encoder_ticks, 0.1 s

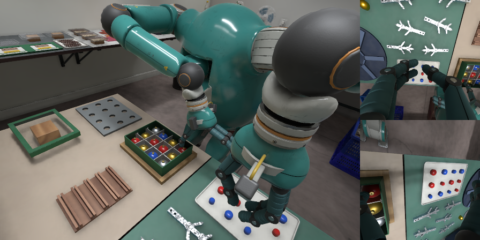R joints 119 10 -89 98 89 -49 6, 262 248 81, -14 40 -90, -28 86 43, 126, tips 0 -102 126, 12 100 130, -12 102 129. L joints 122 111 -97 112 -75 87 -53, 403 441 208, 0 0 -100, 21 -98 0, 7, tips 0 13 146, 12 -12 147, -12 -12 146. Torso joints 416. Base. Camera 601 502 478, -52 -63 -58, -81 58 10
3401,2159,1030,3164,3060,1495,2113,126,0,-102,126,12,100,130,-12,102,129,3436,3307,943,3326,1195,3034,1450,7,0,13,146,12,-12,147,-12,-12,146,416,0,0,2048

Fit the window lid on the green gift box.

3408,2160,1040,3165,3067,1488,2113,126,0,-102,126,12,102,128,-12,102,129,3436,3307,943,3326,1195,3034,1451,7,0,13,146,12,-12,147,-12,-12,146,416,0,0,2048
